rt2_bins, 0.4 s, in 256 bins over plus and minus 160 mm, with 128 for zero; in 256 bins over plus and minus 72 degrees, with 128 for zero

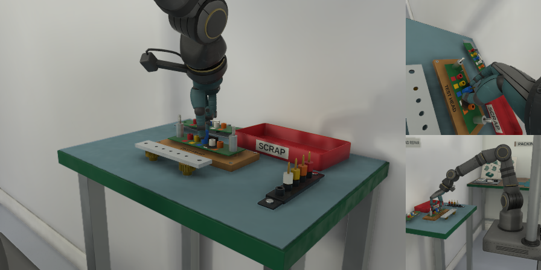R 491 83 45, 0 0 -100, 87 50 0, 12, tips 13 22 104, 13 57 106, 5 36 62. Base. Camera 39 -319 206, 72 64 -27, 67 -74 0

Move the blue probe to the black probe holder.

0 128 128 128 128 128 128 237 127 132 128 128 123 128 128 128 128 128 128 128
